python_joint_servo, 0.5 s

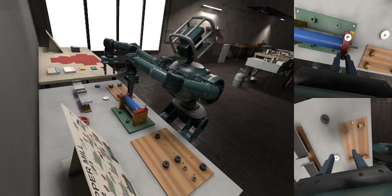R joints 132 66 -115 97 -73 102 -60, 426 -380 160, 0 -1 -100, -100 1 0, 55. L joints 105 -4 -87 79 105 -95 84, 397 -107 122, 0 0 -100, 0 -100 0, 17. Torso joints 268. Base. Camera 790 593 522, -53 -70 -48, -82 56 11
right.servo_j([2.300, 1.153, -2.013, 1.696, -1.268, 1.773, -1.053])
right.gripper.move(0.055)
left.servo_j([1.841, -0.068, -1.510, 1.379, 1.827, -1.661, 1.462])
left.gripper.move(0.017)
torso.move(0.268)
base.move(0.000, 0.000, 0.000)

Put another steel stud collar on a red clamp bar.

left.servo_j([1.829, -0.067, -1.517, 1.386, 1.817, -1.652, 1.465])
left.gripper.move(0.013)
